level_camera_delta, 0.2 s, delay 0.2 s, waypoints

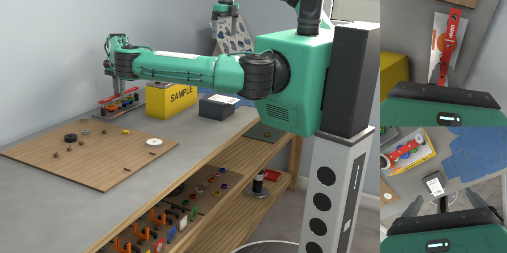R 149 311 1778, 0 100 0, 69 0 72, 110. L -278 554 1714, 0 100 1, -87 0 49, 19. Base. Camera 1496, 1 38 93, 100 -3 0

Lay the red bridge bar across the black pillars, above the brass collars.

R500500500500500500500 L501510500500501500481 B501500500
